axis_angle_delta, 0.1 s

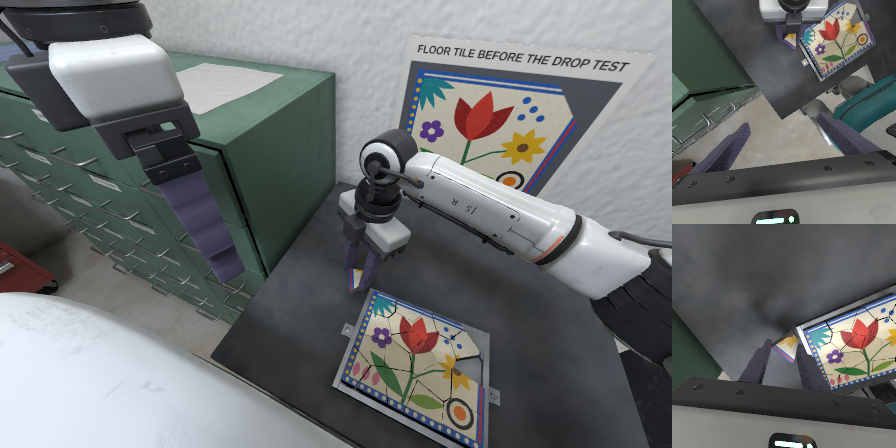R 411 108 70, -10 7 -99, -54 -84 -1, 45. L 250 240 308, 0 0 -100, -44 -90 0, 128. Base. Camera 143 33 500, 63 29 -72, 41 -91 0

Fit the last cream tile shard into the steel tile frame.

right position: -1.1 -3.7 0.0; rotation: -0.03 0.01 1.00 24.0; gripper: 3.6
left position: 0.0 0.0 0.0
base: 0.0 0.0 0.0
